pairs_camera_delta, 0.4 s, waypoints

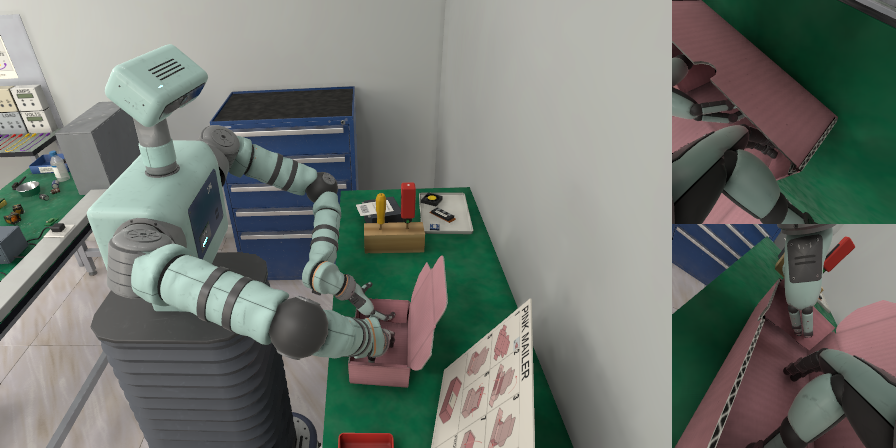R 107 325 1145, 8 82 56, 46 -53 71, 81, tips 14 -7 102, 18 88 105, 4 90 105. L 115 203 1249, 63 -4 77, -50 -78 37, 81, tips 13 10 103, 18 -89 104, 3 -89 106. Base. Camera 1745, -6 -84 -55

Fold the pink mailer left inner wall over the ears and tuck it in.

R: position x=+0 y=+9 z=+4 rotation rx=-1.2 ry=-0.4 rz=+0.9 grip=-12 thumb thumb_x=-1 thumb_y=+1 thumb_z=+0 index index_x=+0 index_y=+0 index_z=+0 middle middle_x=-1 middle_y=-7 middle_z=+2 | L: position x=+3 y=-1 z=+5 rotation rx=+0.6 ry=-0.6 rz=-0.4 grip=-10 thumb thumb_x=+0 thumb_y=-1 thumb_z=+0 index index_x=-2 index_y=+16 index_z=+4 middle middle_x=+2 middle_y=+1 middle_z=+0 | base forward=+0 left=+0 turn_left=+0.0
